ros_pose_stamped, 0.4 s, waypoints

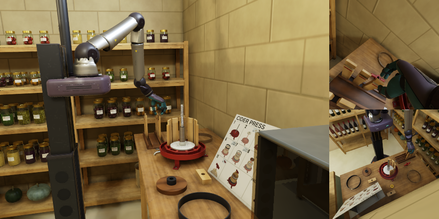R 443 266 188, 0 0 -100, 100 -1 0, 25, tips 15 27 125, 24 67 125, 7 67 125, -10 40 66, -21 39 60. Base. Camera 199 -1204 515, 19 96 -20, 98 -20 -3
pose: {position: {x: 0.4426, y: 0.2658, z: 0.1875}, orientation: {x: 0.710, y: 0.704, z: 0.000, w: 0.000}}
gripper: {position: 0.0245}
thumb: {thumb_x: 0.0150, thumb_y: 0.0272, thumb_z: 0.1245}
index: {index_x: 0.0237, index_y: 0.0667, index_z: 0.1255}
middle: {middle_x: 0.0068, middle_y: 0.0667, middle_z: 0.1253}
ring: {ring_x: -0.0103, ring_y: 0.0403, ring_z: 0.0658}
little: {little_x: -0.0214, little_y: 0.0391, little_z: 0.0596}
base: {forward: 0.0000, left: 0.0000, turn_left: 0.000}

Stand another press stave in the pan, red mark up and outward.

pose: {position: {x: 0.4431, y: 0.2641, z: 0.1647}, orientation: {x: 0.712, y: 0.703, z: -0.002, w: -0.001}}
gripper: {position: 0.0216}
thumb: {thumb_x: 0.0150, thumb_y: 0.0297, thumb_z: 0.1240}
index: {index_x: 0.0237, index_y: 0.0647, index_z: 0.1255}
middle: {middle_x: 0.0068, middle_y: 0.0658, middle_z: 0.1254}
ring: {ring_x: -0.0104, ring_y: 0.0404, ring_z: 0.0649}
little: {little_x: -0.0210, little_y: 0.0390, little_z: 0.0596}
base: {forward: 0.0000, left: -0.0007, turn_left: 0.000}
